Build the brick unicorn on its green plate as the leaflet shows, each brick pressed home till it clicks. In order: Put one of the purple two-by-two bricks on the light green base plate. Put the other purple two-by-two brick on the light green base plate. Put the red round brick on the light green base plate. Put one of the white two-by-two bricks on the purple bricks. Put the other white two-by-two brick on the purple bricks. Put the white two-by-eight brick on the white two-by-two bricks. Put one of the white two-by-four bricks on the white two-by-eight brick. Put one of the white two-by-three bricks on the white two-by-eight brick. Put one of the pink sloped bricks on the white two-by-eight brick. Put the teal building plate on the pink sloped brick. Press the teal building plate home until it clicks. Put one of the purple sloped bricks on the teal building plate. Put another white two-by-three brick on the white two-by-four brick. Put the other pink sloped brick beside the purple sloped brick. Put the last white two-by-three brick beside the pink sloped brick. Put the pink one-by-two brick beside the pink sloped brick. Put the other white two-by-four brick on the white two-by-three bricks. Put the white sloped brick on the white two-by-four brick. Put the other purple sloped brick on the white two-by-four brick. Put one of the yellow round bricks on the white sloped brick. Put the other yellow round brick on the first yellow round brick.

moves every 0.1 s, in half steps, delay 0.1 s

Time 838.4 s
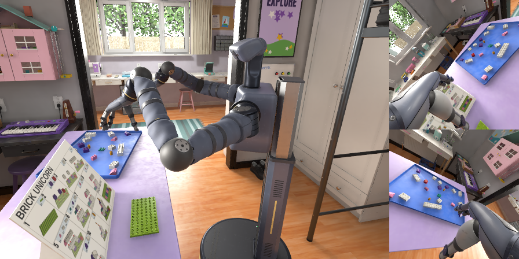C521 R439582557500600500402500522096t515488623i521606624m504606625r487607622l472604602e507567612 L431578455500600500598500478096t515512623i521394624m504394625r487393622l472396602e489574391

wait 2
Ri501500500r500489501l500498501
Ri502500500m501500500r500458494l502476507
Rm502500500r502437467l506446496
Rm502500500r503452448l507440467
Ri501500500l505464455
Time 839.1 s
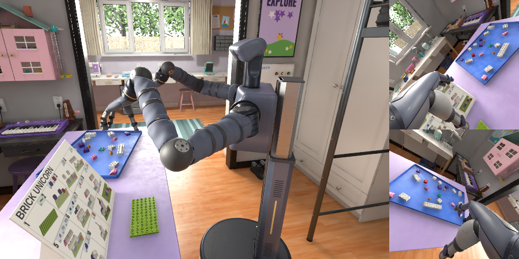C521 R439582557500600500402500522096t515488623i523605624m505606625r489548600l476560604e507567612 L431578455500600500598500478096t515512623i521394624m504394625r487393622l472396602e489574391

Rl501491467
Rl500501486
Rr500500498l500501496
Rr500501496l500501497 B500500497
Rr500500498 B500500491
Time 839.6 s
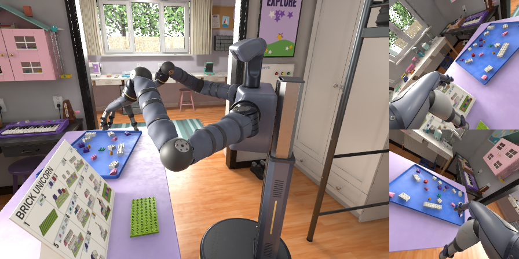C521 R439582557500600500402500522096t515488623i524605624m506606625r490540569l479539561e507567612 L431578455500600500598500478096t515512623i521394624m504394625r487393622l472396602e489574391

Rr500500498 B500500481
B500500471
R501500506 L500500504 B500500462
B500500455
B500500448
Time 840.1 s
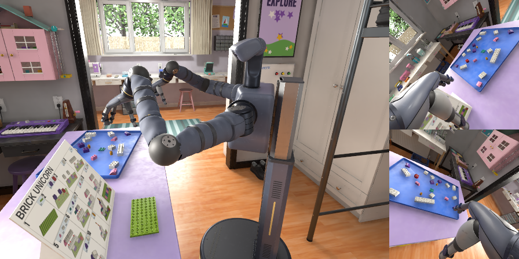C521 R446582571500600500405500532096t515488623i524605624m506606625r490540567l478539560e517567617 L427578470500600500595500468096t515512623i521394624m504394625r487393622l472396602e480574399

L502498501 B500500441
R502500501 L501498503 B500500435
B500500430
B500500426
B500500423
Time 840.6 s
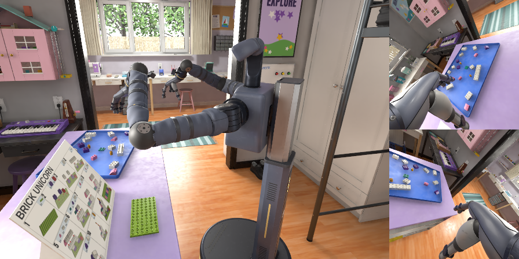C521 R467582601500600500416500554096t515488623i524605624m506606625r490540567l478539560e546567628 L424578508500600500584500446096t515512623i521394624m504394625r487393622l472396602e459574425

B500500421
B500500421
B500500422
B500500423
B500500425
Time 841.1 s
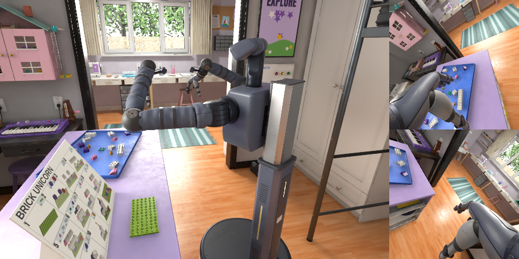C521 R502582629500600500436500577096t515488623i524605624m506606625r490540567l478539560e585567632 L433578553500600500564500423096t515512623i521394624m504394625r487393622l472396602e441574464

B500500429
B500500434
B500500440
B500500447
L499500497 B500500454
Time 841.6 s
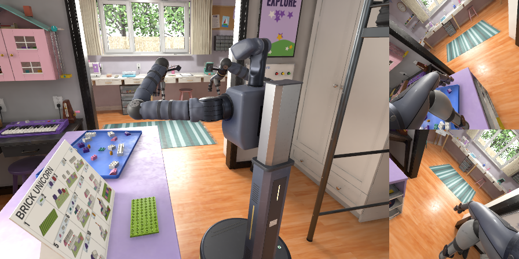C521 R537582644500600500457500590096t515488623i524605624m506606625r490540567l478539560e619567625 L451578588500600500542500409096t515512623i521394624m504394625r487393622l472396602e436574501

B500500462
B500500471
R498500499 B500500480
R497500498 L497500498 B500500489
B502500497
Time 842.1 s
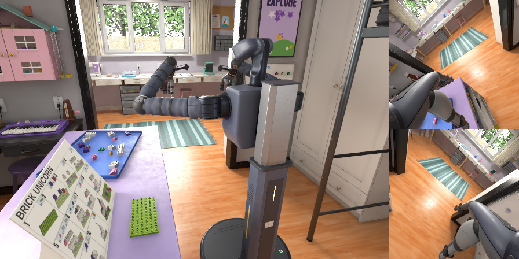C521 R554582648500600500468500595096t515488623i524605624m506606625r490540567l478539560e635567618 L462578602500600500532500405096t515512623i521394624m504394625r487393622l472396602e437574519

L498500496 B509500500
R497500501 B519500501
B529500501
B539500500
B548500500
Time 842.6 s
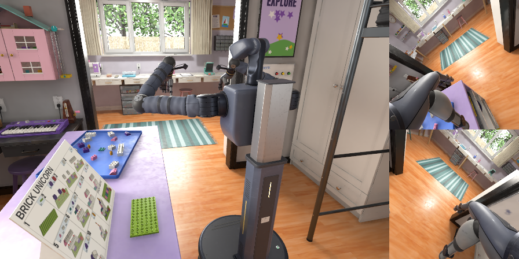C521 R551582657500600500469500595096t515488623i524605624m506606625r490540567l478539560e633567625 L459578611500600500531500405096t515512623i521394624m504394625r487393622l472396602e435574527

L500502504 B554500500
B559500500
B563500500
B565500500
B566500500
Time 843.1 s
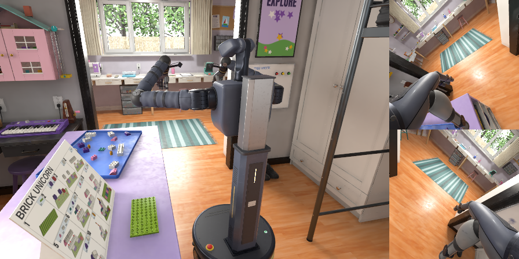C521 R541582687500600500469500595096t515488623i524605624m506606625r490540567l478539560e623567654 L449578642500600500531500405096t515512623i521394624m504394625r487393622l472396602e425574556

B564500500
B561500500
B556500500
B549500500
B541500500
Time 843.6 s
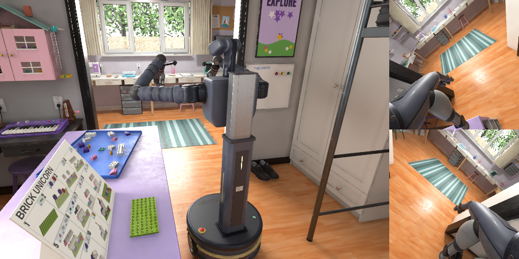C521 R531582717500600500469500595096t515488623i524605624m506606625r490540567l478539560e613567687 L439578672500600500531500405096t515512623i521394624m504394625r487393622l472396602e414574589

B532500500
B522500500
B511500500
B503500501
B500500505
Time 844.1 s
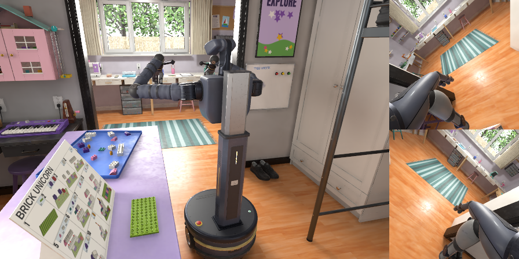C521 R526583732500600500469500595096t515488623i524605624m506606625r490540567l478539560e608567702 L434578687500600500531500405096t515512623i521394624m504394625r487393622l472396602e409574604

B499500511
R499500502 B500500517
B500500523
L498500499 B500500528
B500500533
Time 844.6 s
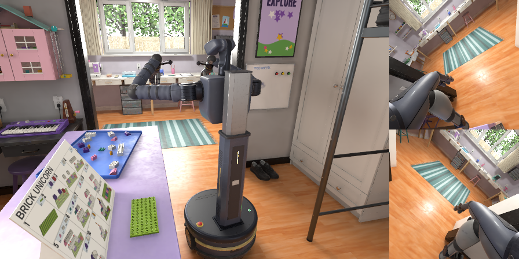C521 R517582731500600500463500593096t515488623i524605624m506606625r490540567l478539560e602567705 L428578679500600500537500407096t515512623i521394624m504394625r487393622l472396602e409574597

R499498497 B500500539
L498500499 B500500544
B500500548
R498500499 B500500552
B500500557
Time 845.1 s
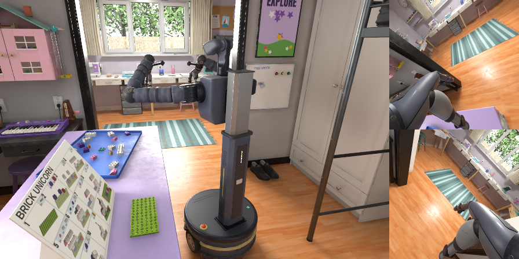C521 R494582723500600500448500586096t515488623i524605624m506606625r490540567l478539560e583567711 L414578658500600500552500414096t515512623i521394624m504394625r487393622l472396602e409574575

B500500562
B500500565
L499500497 B500500568
B500500571
B500500575
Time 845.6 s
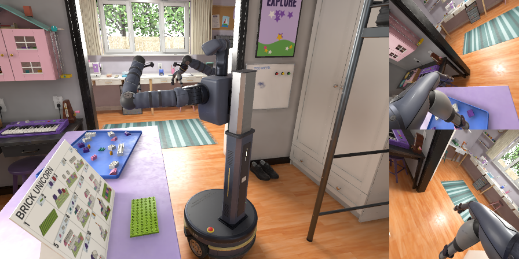C521 R461582705500600500429500570096t515488623i524605624m506606625r490540567l478539560e551567716 L401578622500600500571500430096t515512623i521394624m504394625r487393622l472396602e415574541

R499498497 B500500577
B500500579
B500500581
B500500582
B500500583
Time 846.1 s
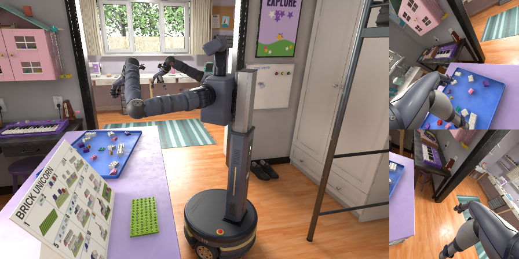C521 R429582673500600500411500545096t515488623i524605624m506606625r490540567l478539560e512567711 L396578576500600500589500455096t515512623i521394624m504394625r487393622l472396602e435574504

B500500584
B500500584
R500500500 B500500584
B500500584
B500500583
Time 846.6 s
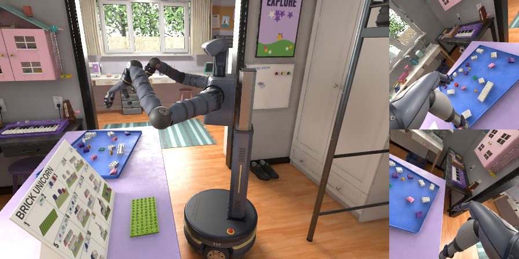C521 R407582630500600500401500514096t515488623i524605624m506606625r490540567l478539560e474567692 L408578528500600500599500485096t515512623i521394624m504394625r487393622l472396602e467574472

B500500581
B500500579
B500500577
B500500575
B500500572
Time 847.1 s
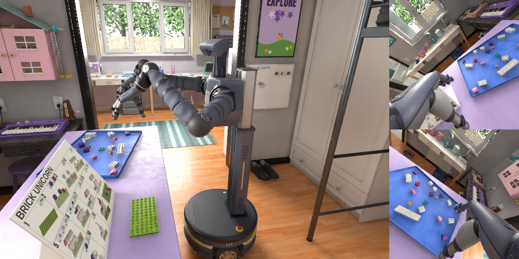C521 R401582585500600500401500484096t515488623i524605624m506606625r490540567l478539560e445567664 L432578488500600500599500516096t515512623i521394624m504394625r487393622l472396602e506574452

B500500569
B500500565
R501500503 B500500561
B500500557
B500500553
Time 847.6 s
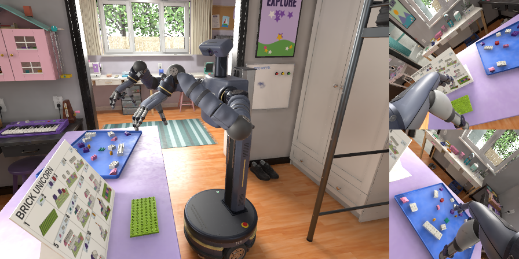C521 R406582548500600500409500459096t515488623i524605624m506606625r490540567l478539560e428567635 L461578461500600500591500541096t515512623i521394624m504394625r487393622l472396602e542574445

B500500548
L499498502 B500500543
B500500538
L499500502 B500500534
L499500502 B500500528
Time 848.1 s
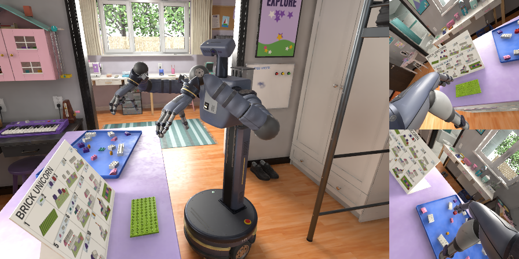C521 R414582524500600500417500444096t515488623i524605624m506606625r490540567l478539560e421567613 L483578448500600500583500556096t515512623i521394624m504394625r487393622l472396602e567574447

R499500502 B500500522
R498500503 B500500517
L496500502 B500500512
hold
hold
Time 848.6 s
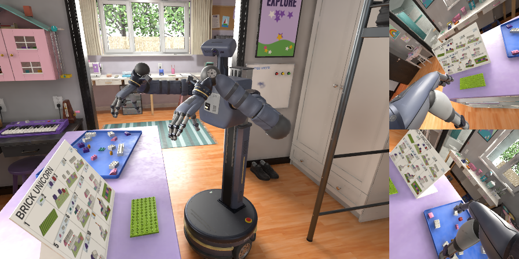C521 R419582515500600500421500438096t515488623i524605624m506606625r490540567l478539560e419567602 L492578444500600500579500561096t515512623i521394624m504394625r487393622l472396602e578574449

hold
B500500501
B500500506
B500500516
B500500528
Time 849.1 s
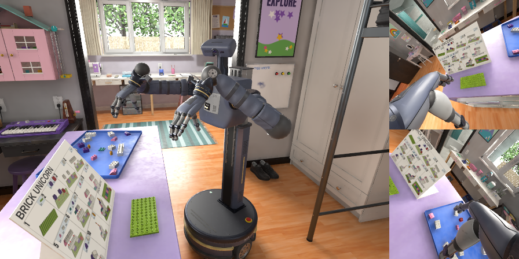C521 R419582514500600500422500438096t515488623i524605624m506606625r490540567l478539560e419567601 L494578444500600500578500562096t515512623i521394624m504394625r487393622l472396602e579574449

R504500498 L504500498 B500500538
B500500547
B500500555
R501498498 L502500501 B500500562
B500500567
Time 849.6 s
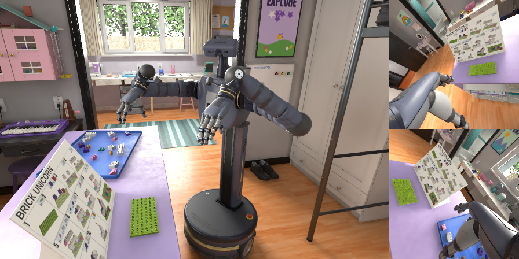C521 R432582495500600500432500427096t515488623i524605624m506606625r490540567l478539560e418567581 L516578437500600500568500573096t515512623i521394624m504394625r487393622l472396602e600574455

L503500499 B500500572
R503500499 B500500576
B500500578
B500500577
B500500576
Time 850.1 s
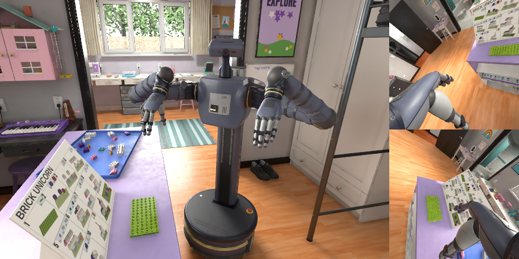C521 R466582463500600500458500409096t515488623i524605624m506606625r490540567l478539560e425567545 L564578434500600500542500591096t515512623i521394624m504394625r487393622l472396602e635574475

B500500573
B500500569
B500500563
B500500557
B500500549
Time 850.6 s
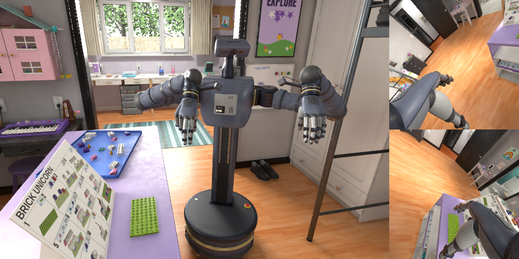C521 R501582446500600500483500401096t515488623i524605624m506606625r490540567l478539560e441567513 L603578443500600500517500599096t515512623i521394624m504394625r487393622l472396602e662574503

R497500501 L497498501 B500500539
B500500529
R494500501 B500500519
L496500500 B500500509
hold
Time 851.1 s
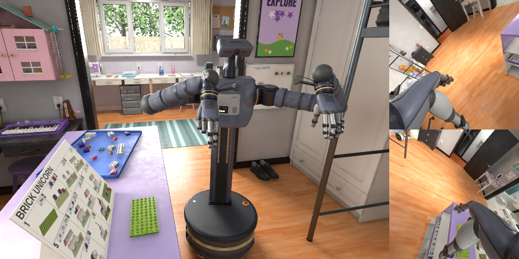C521 R518582441500600500495500400096t515488623i524605624m506606625r490540567l478539560e452567498 L620578451500600500505500600096t515512623i521394624m504394625r487393622l472396602e672574519

R497500501
hold
hold
hold
hold
R502502501502500497500
